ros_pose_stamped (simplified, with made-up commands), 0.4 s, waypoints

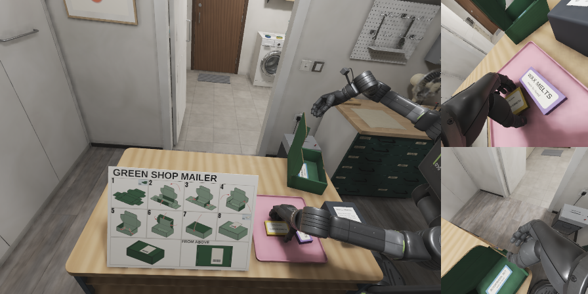R 571 -177 1112, 41 51 -75, 44 -84 -33, 22, tips 15 29 125, 21 65 125, 4 65 125, -13 66 122, -28 68 110. L 639 323 879, 10 3 -99, -30 95 0, 72, tips 15 -3 125, 20 -90 126, 4 -90 125, -13 -90 121, -27 -89 109. Base. Camera 804 836 1564, 15 -78 -61, -96 -27 10
right_pose: {position: {x: 0.5706, y: -0.1775, z: 1.1121}, orientation: {x: -0.920, y: -0.173, z: -0.268, w: 0.229}}
right_gripper: {position: 0.0216}
right_thumb: {thumb_x: 0.0149, thumb_y: 0.0287, thumb_z: 0.1246}
right_index: {index_x: 0.0207, index_y: 0.0654, index_z: 0.1254}
right_middle: {middle_x: 0.0039, middle_y: 0.0651, middle_z: 0.1253}
right_ring: {ring_x: -0.0128, ring_y: 0.0659, ring_z: 0.1215}
right_little: {little_x: -0.0277, little_y: 0.0680, little_z: 0.1096}
left_pose: {position: {x: 0.6393, y: 0.3233, z: 0.8787}, orientation: {x: -0.153, y: 0.987, z: 0.005, w: 0.051}}
left_gripper: {position: 0.0718}
left_thumb: {thumb_x: 0.0147, thumb_y: -0.0034, thumb_z: 0.1246}
left_index: {index_x: 0.0205, index_y: -0.0904, index_z: 0.1256}
left_middle: {middle_x: 0.0039, middle_y: -0.0901, middle_z: 0.1253}
left_ring: {ring_x: -0.0129, ring_y: -0.0900, ring_z: 0.1214}
left_little: {little_x: -0.0269, little_y: -0.0891, little_z: 0.1088}
base: {forward: 0.0000, left: 0.0000, turn_left: 0.000}

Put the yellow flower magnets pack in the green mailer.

right_pose: {position: {x: 0.5707, y: -0.1772, z: 1.1122}, orientation: {x: -0.920, y: -0.172, z: -0.268, w: 0.230}}
right_gripper: {position: 0.0214}
right_thumb: {thumb_x: 0.0150, thumb_y: 0.0285, thumb_z: 0.1246}
right_index: {index_x: 0.0207, index_y: 0.0648, index_z: 0.1255}
right_middle: {middle_x: 0.0039, middle_y: 0.0653, middle_z: 0.1253}
right_ring: {ring_x: -0.0130, ring_y: 0.0662, ring_z: 0.1216}
right_little: {little_x: -0.0276, little_y: 0.0678, little_z: 0.1095}
left_pose: {position: {x: 0.6392, y: 0.3235, z: 0.8774}, orientation: {x: -0.153, y: 0.987, z: 0.007, w: 0.050}}
left_gripper: {position: 0.0600}
left_thumb: {thumb_x: 0.0148, thumb_y: -0.0097, thumb_z: 0.1246}
left_index: {index_x: 0.0210, index_y: -0.0843, index_z: 0.1254}
left_middle: {middle_x: 0.0039, middle_y: -0.0814, middle_z: 0.1253}
left_ring: {ring_x: -0.0129, ring_y: -0.0813, ring_z: 0.1214}
left_little: {little_x: -0.0274, little_y: -0.0786, little_z: 0.1092}
base: {forward: 0.0001, left: -0.0001, turn_left: 0.000}
